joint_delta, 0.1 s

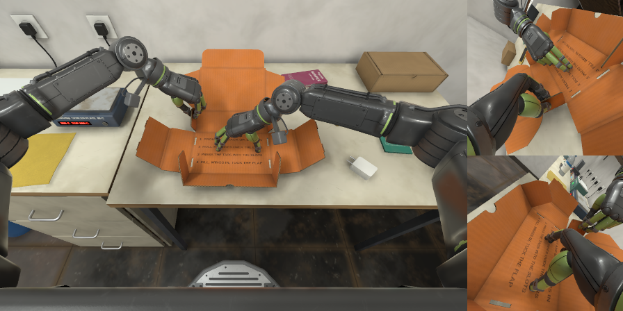R joints 76 32 -90 92 96 -48 -33, 472 -14 15, 3 3 -100, 9 100 3, 96, tips 15 -11 122, 24 106 124, 9 106 125, -10 40 66, -22 39 60. L joints 76 38 -76 79 104 -63 -63, 557 124 76, 21 -1 -98, 4 100 0, 0, tips 14 -41 124, 23 -53 126, 6 -53 124, -10 -40 62, -21 -39 56. Torso joints 409. Base. Head 0 55. Camera 94 1 517, 57 0 -82, 0 -100 0

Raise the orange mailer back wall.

R494487482483492485500492t501504500i500500500m500489502r500500500l500500500 L486547493596467544541501t504478491i498512495m499507496r500500497l501500499 B500500500 E499499
